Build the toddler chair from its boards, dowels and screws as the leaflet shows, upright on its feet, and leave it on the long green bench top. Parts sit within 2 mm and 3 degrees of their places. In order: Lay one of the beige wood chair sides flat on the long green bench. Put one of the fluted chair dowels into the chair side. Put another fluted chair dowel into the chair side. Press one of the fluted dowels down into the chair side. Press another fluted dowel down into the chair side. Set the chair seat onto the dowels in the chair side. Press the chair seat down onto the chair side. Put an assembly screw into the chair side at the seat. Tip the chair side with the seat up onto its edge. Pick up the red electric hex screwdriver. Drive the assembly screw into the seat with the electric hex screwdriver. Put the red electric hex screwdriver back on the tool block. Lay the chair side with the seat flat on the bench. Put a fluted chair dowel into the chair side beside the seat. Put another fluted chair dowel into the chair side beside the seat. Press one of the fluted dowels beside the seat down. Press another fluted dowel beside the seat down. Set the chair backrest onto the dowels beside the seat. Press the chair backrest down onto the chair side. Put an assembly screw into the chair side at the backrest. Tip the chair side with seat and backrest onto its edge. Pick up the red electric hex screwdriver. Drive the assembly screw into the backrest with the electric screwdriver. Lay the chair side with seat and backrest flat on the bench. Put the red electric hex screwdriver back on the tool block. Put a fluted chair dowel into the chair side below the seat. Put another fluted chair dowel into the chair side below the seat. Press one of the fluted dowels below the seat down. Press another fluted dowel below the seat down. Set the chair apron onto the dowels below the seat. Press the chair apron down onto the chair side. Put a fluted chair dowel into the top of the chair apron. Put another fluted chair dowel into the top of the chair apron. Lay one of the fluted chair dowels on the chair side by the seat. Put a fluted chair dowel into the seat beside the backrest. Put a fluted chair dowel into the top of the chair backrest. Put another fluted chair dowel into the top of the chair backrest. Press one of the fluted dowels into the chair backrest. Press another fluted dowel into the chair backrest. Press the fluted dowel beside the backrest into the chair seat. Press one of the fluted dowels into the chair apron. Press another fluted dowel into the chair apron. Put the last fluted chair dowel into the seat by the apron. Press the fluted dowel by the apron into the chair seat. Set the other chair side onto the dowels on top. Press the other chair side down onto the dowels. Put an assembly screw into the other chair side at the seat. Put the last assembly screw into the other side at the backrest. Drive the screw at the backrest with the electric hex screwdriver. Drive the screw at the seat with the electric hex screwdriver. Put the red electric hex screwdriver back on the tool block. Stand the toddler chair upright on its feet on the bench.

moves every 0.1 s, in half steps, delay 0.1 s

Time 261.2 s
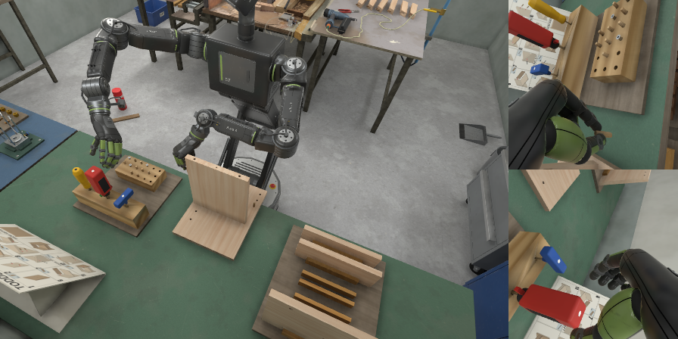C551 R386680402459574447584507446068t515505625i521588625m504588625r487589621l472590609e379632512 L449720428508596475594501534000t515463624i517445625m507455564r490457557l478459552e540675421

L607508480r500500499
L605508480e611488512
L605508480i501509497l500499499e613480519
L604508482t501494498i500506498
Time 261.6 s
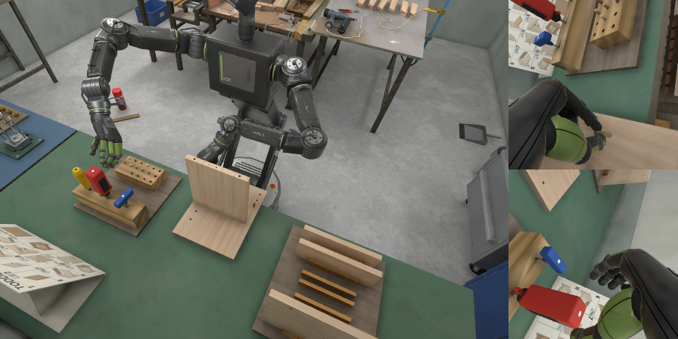C551 R386680402459574447584507446068t515505625i521588625m504588625r487589621l472590609e379632512 L472722423508596475594501534000t515463624i517445625m507455563r490457556l478459552e564674422

L606508482t501496499i500504499m500501501r500500501l500500501
L605508480m500501503r500501503l501501502
L605508480l501502503
L604508482m500500503r500501502
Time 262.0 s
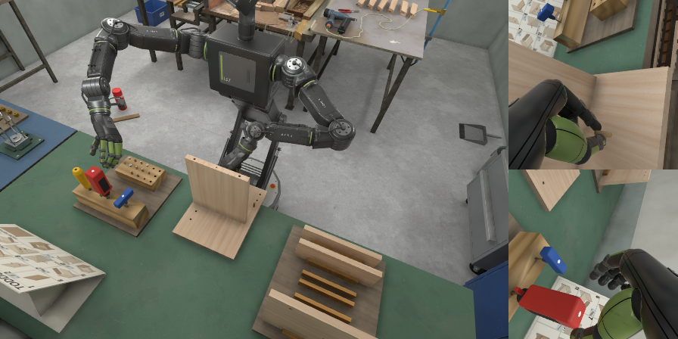C551 R386680402459574447584507446068t515505625i521588625m504588625r487589621l472590609e379632512 L494724419509597475594500534000t515463624i516445626m507456564r490458557l478458552e589670431

L604508482
L595514482
L565530489
L532538496
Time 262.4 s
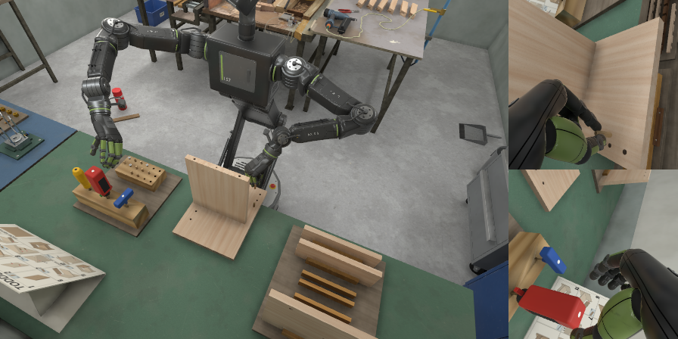C551 R387680402459574447584507446068t515505625i521588625m504588625r487589621l472590609e379632512 L516727415508597475594501534000t515464624i516445626m507456567r490459559l479460554e608663446

L509524499
hold
hold
hold
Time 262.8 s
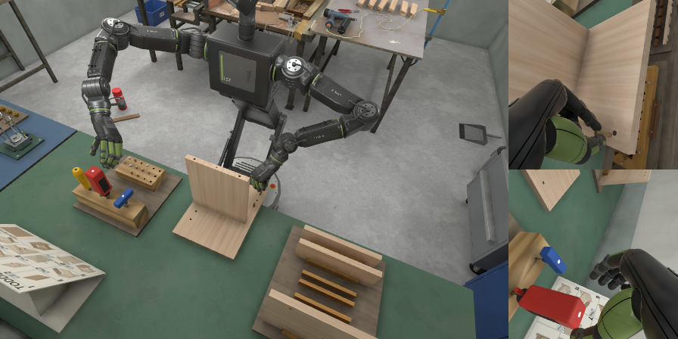C551 R386681402459574447584507446068t515505625i521588625m504588625r487589621l472590609e379632512 L520732414509597476594500535000t515464624i516445626m507456567r490459559l479460554e610663448

hold
hold
hold
L497498501
hold
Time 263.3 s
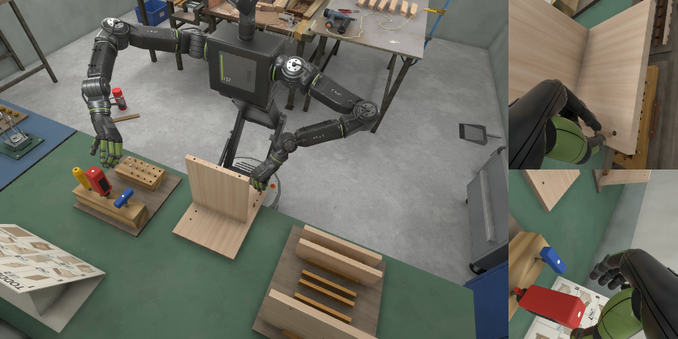C551 R386680402459574447584507446068t515505625i521588625m504588625r487589621l472590609e379632512 L520732414509597476594500535000t515464624i516445626m507456567r490459559l479460554e610663448

hold
L499502504
L499508504
hold
